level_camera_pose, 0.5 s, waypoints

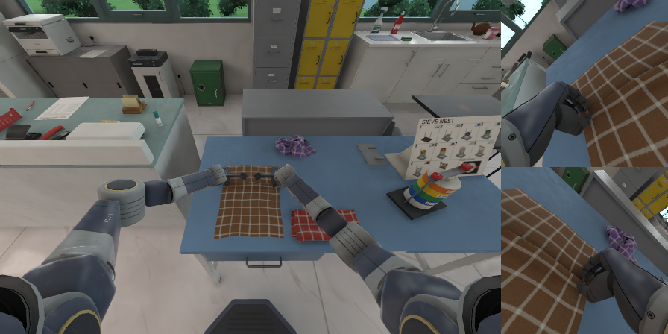R 115 726 540, 0 100 2, 0 -2 100, 13, tips 15 35 123, 21 62 125, 4 64 125, -13 61 121, -28 63 109. L -114 727 541, 0 100 2, 0 2 -100, 8, tips 16 -40 121, 21 -61 124, 4 -65 124, -13 -64 122, -28 -66 110. Base. Head 0 48. Camera 1540, 0 75 67, 100 0 0
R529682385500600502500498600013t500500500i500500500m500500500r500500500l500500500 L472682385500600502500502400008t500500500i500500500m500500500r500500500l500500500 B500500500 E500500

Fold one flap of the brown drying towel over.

R529682385500600502500498600000t503525491i499486495m500492498r500497500l500497500 L472682385500600502500502400001t499498501i499504500m500505500r500507500l500507500
